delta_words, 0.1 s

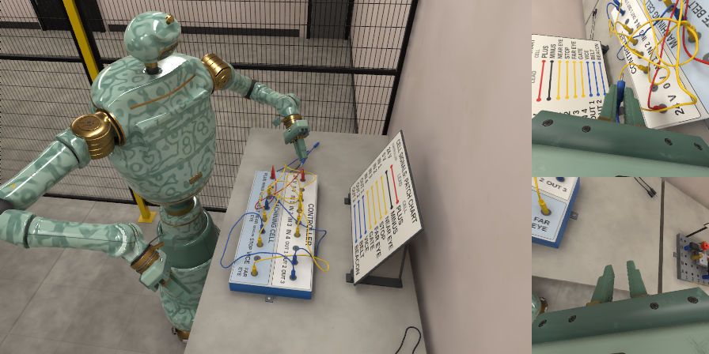R -222 837 499, 65 71 -28, 18 -50 -85, 22. L 113 842 1048, 22 54 -81, -43 80 41, 12. Base. Camera 1024, -2 67 74, 100 2 0

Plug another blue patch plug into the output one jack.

R right 0 tipaway 0 L left 5 near 39 tipaway 3 cw 11 tipright 11 close 12 B500500500
